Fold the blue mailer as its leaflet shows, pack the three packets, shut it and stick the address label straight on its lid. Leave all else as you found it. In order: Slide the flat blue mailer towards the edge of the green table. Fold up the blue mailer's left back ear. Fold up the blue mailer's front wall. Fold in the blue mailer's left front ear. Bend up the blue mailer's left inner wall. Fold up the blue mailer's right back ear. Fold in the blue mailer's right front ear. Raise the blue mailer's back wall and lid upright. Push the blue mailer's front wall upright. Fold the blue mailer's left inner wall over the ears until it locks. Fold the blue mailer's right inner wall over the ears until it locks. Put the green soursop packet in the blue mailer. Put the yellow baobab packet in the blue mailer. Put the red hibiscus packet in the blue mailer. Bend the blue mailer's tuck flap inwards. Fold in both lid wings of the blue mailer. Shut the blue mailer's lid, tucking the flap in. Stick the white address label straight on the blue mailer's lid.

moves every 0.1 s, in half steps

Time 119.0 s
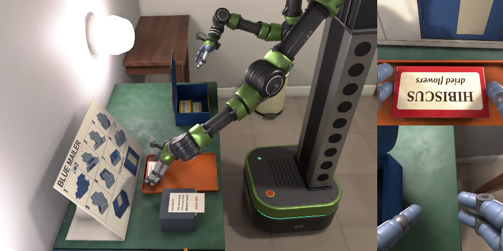C540 R503705619450587499498500600039t500471645i512528646m488528647e615674630 L457733468438579500507506600103t500560645i512440647m488440647e557649488

Lt500495500i500505500m500504500
Lt500495500i500505500m500504500
Lt500499500i500505500m500499500
Li500505500
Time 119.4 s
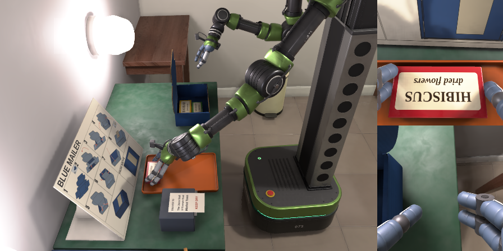C540 R503705619450587499498500600039t500471645i512528646m488528647e615674630 L457733468438579500507506600097t500557645i512446647m488440647e557649488

Lt500501500i500505500
Li500505500
L501496502i500505500
L502486503t500496500i500501500m500502500
L502470503t500492501i500504500m500505501
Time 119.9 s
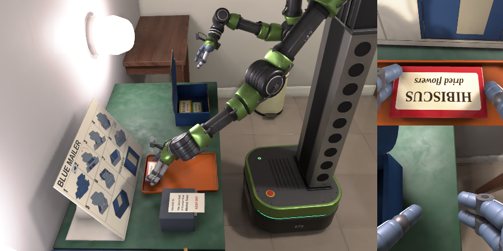C540 R503705619450587499498500600039t500471645i512528646m488528647e615674630 L457733468438579500507506600096t500558645i512451647m488440647e558650489

L503442501t500492501
L502418503t500493501i500504500m500507501
L502398515m500508501
L503394528m500509501
